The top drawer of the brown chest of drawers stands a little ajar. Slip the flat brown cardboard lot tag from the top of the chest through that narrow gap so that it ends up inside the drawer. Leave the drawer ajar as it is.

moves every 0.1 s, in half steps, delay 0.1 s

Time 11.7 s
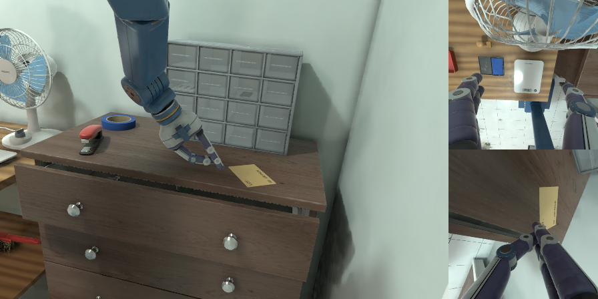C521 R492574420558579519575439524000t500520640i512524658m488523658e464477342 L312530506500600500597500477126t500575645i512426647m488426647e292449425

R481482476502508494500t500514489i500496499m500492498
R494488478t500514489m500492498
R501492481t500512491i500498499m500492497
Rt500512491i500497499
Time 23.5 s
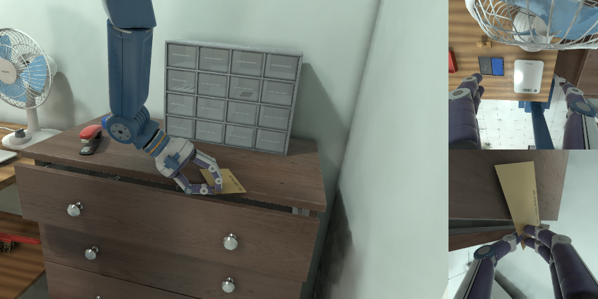C521 R500585413579561505561421502000t500492645i512509647m488508647e457476371 L311531506500600500597500477126t500575645i512426647m488426647e292449425

R503474490
R503458490
R501448486496500499500
R499444484493498500500
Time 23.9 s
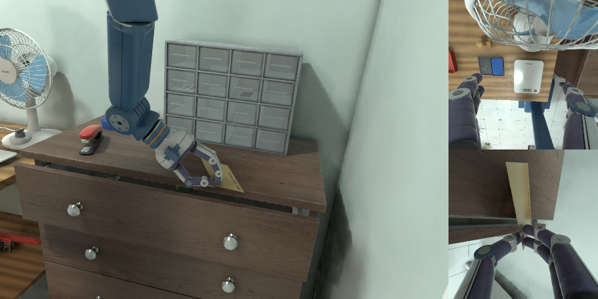C521 R499579413579561505561421503000t500493644i512507646m488507646e458474365 L312531506500600500597500477126t500575645i512426647m488426647e292449425

R493448485487490498500
R483458485478482496500
R475464484468476494500
R469468485463472493500
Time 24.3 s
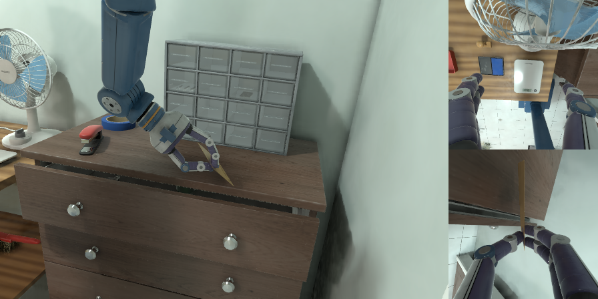C521 R495569412580560505558422523000t500494644i512507646m488507646e461471354 L312530506500600500597500477126t500575645i512426647m488426647e292449425

R466472485462470492500
R465474484459468492500
R465474484460468493500
R466474485460470493500
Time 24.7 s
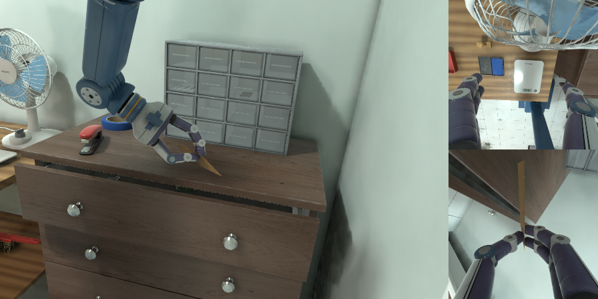C521 R488565411581558507546429553000t500494644i512507646m488507646e459469355 L312531506500600500597500477126t500575645i512426647m488426647e292449425

R467474484460470493500
R469474485462470494500
R471476486465472494500
R473478485466474492500
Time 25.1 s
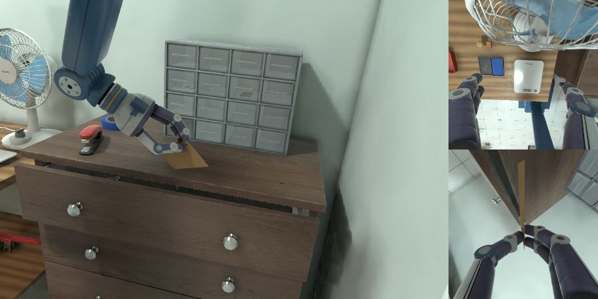C521 R479560411582556510528446579000t500494644i512507646m488507646e457464357 L312531506500600500597500477126t500575645i512426647m488426647e292449425

R479482487472478494500t500507497i500492496m500492496
R487488488482486497500
R497492488491494498500
R504494488496498499500
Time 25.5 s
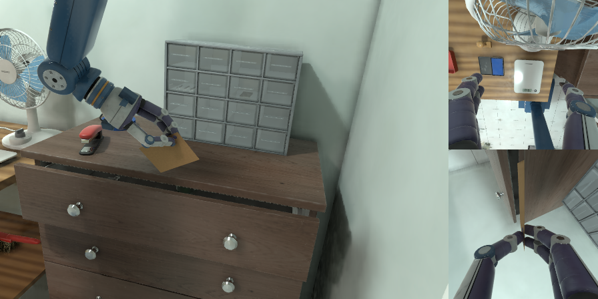C521 R474557410583555512514460590000t500494644i512506646m488506646e454460360 L311531506500600500597500477126t500575645i512426647m488426647e292449425

R505496489
hold
hold
hold
hold
